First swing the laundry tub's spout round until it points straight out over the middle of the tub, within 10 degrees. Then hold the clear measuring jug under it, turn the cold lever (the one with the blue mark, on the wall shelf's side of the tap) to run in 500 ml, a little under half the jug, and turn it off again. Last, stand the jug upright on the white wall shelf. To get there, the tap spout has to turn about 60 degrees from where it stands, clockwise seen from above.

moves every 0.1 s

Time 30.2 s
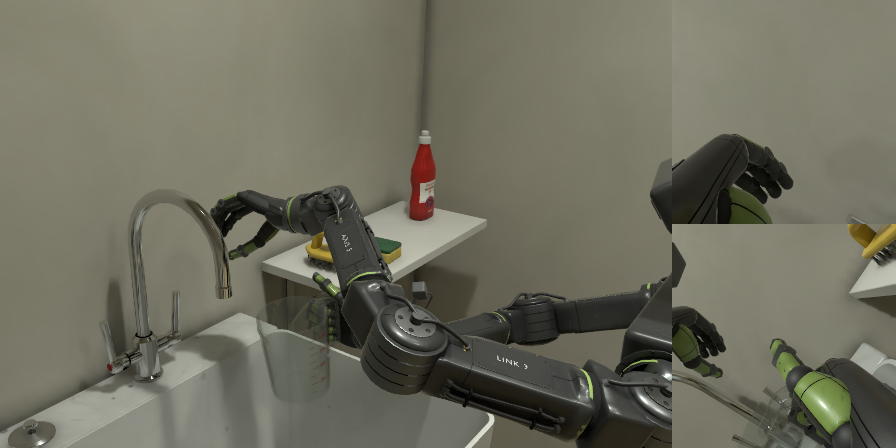C519 R483637513410484460459497591000t565596579i522546565m505547562r487545557l471544553e597657552 L451606524426567498549552430036t515478624i521428625m504428626r488427622l472425609e521606437

R472511485501495496500e483473483 L489501508504493498500
R473511485501495496500e484480477 L490500507503494499500
R474510485500495496500e486488472 L493499505502495499500
R476509487500496496500e488492469 L496500504502496499500
R482506490500497497500 L498499503
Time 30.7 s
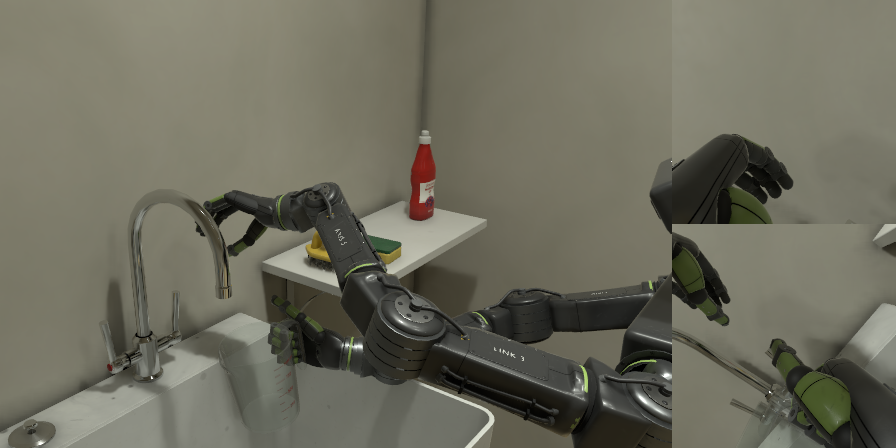C519 R468644504413491451451499587000t565596579i522546565m505547562r487545557l471544553e589648539 L446607527428570495557554438036t515478624i521428625m504428626r488427622l472425609e522606445

R490502494500498498500 L499499502501499500500
R496500499
R500498501
L502498501
hold
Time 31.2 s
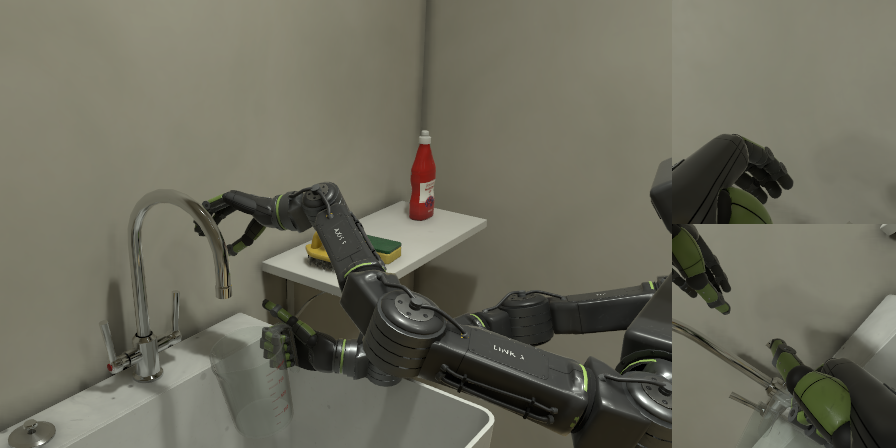C519 R466645503414492450450500586000t565596579i522546565m505547562r487544557l471544553e588647535 L445607528428570495557554438036t515478624i521428625m504428626r488427622l472425609e522606447

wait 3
R503497500
hold
hold
Rm501501496
hold
L500501501
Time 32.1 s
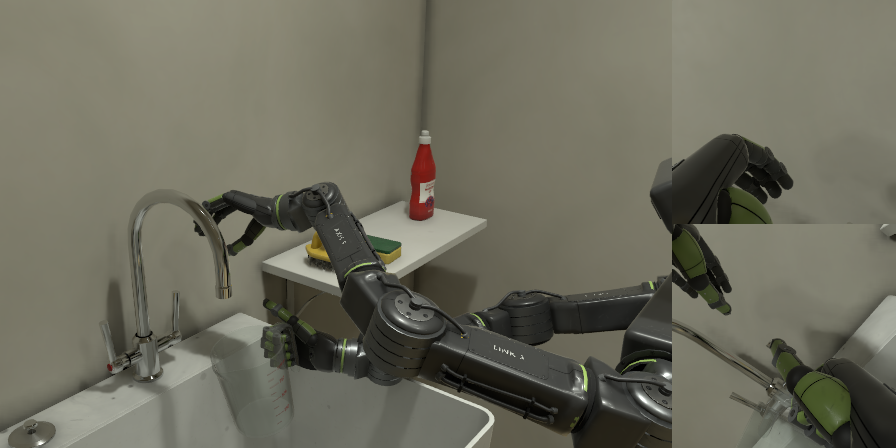C519 R466645503414492450450500586000t565596579i522546565m505547562r487544557l471544553e588647535 L445607528428570495557554438036t515478624i521428625m504428626r488427622l472425609e522606447

L497505502
L492513505
L485523509
L480530511
L478532511
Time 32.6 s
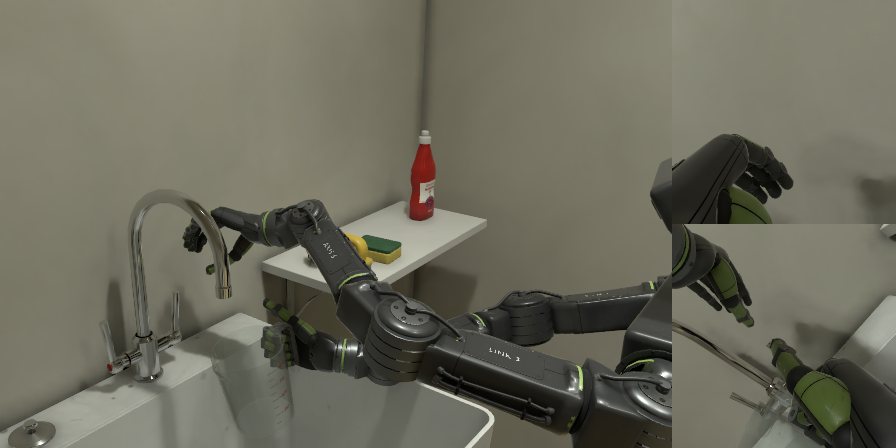C519 R466645503414492450450500586000t565596579i522546565m505546562r487544557l471544553e588647535 L438618531429570494557554438036t515478624i521428625m504428626r488427622l472425609e522612452

L481530507
L486525501
L489521495
L491519491
L494518489
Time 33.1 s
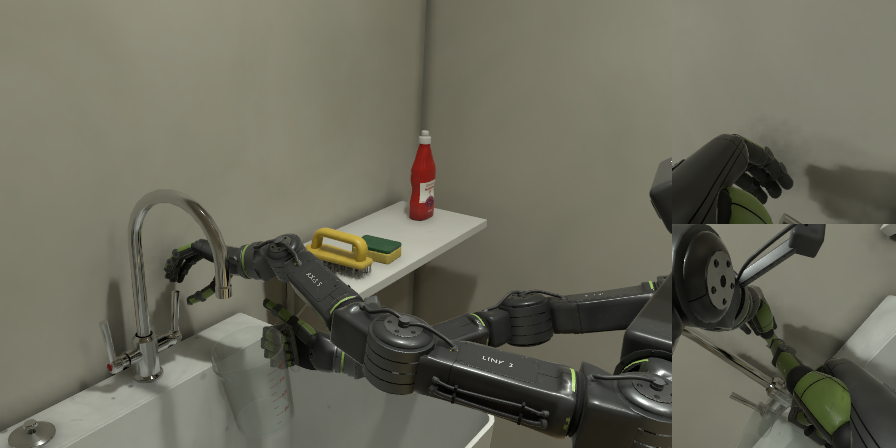C519 R466645503414492450450500586000t565596579i522546565m505546562r487544557l471544553e588647535 L429632530428570494557554438036t515478624i521428625m504428626r488427622l472425609e521620455

L497516490501500500500
L502511490501500499500e496503488
L509505490502500497500
L513502489505499495500
R502498500 L515503489507499491500
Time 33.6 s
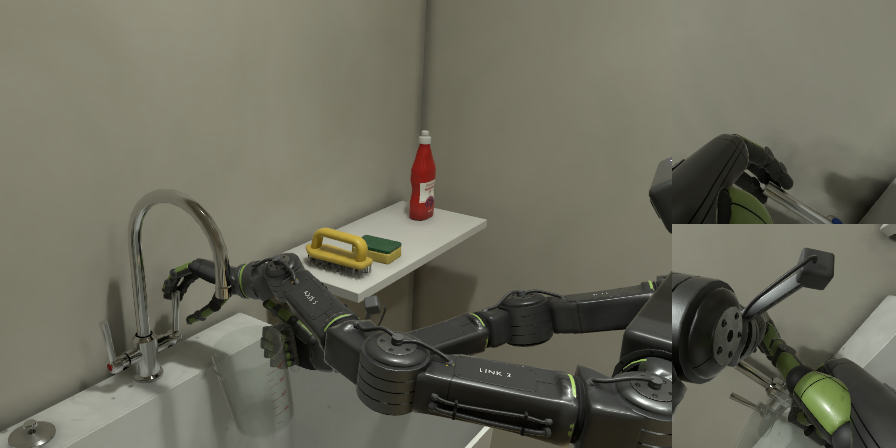C519 R466645503414492450450500586000t565596579i522546565m505546562r487544557l471544553e588647535 L431639525431572498559554441039t515478624i521428625m504420627r488427622l472425609e519622447

L516506488509500488500m500509498
L515509489511500487500m500512497
L512511491510499488500m501514496
L510511494508499489500m501515496
L508507497505500492500m501515496
